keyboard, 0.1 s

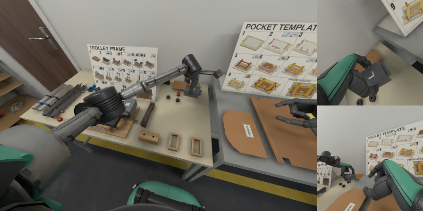R 409 307 223, -76 47 45, 24 -44 87, 17, tips 15 24 124, 15 69 126, 7 43 74, -10 40 66, -21 39 60. L 172 401 463, 1 100 0, -41 0 -91, 53, tips 15 -13 124, 23 -81 125, 6 -81 125, -10 -43 56, -22 -42 51. Base. Head 14 40. Camera 1251, -3 76 65, 100 4 0

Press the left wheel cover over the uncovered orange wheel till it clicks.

R> x1 L> a22 r9 s4 e3 x15
